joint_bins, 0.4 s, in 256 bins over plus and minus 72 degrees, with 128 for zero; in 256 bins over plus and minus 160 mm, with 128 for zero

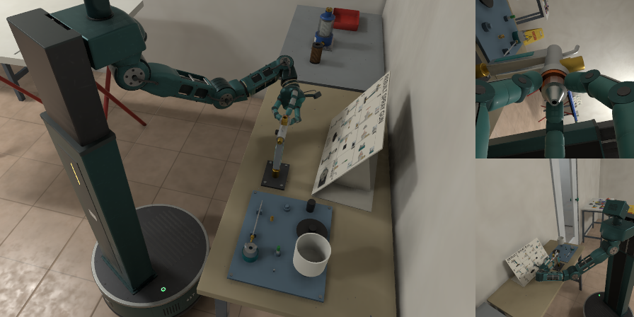R joints 19 53 54 -66 -107 131, 428 -340 970, -87 -50 1, -35 61 71, 24, tips 0 -23 153, 17 10 153, -16 9 154. Torso joints 517. Base. Camera -395 -894 1735, 52 49 -70, 70 -72 2

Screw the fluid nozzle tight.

128 127 129 126 130 131 28 128 153 114 100 112 105 155 113 104 128 128 128 128
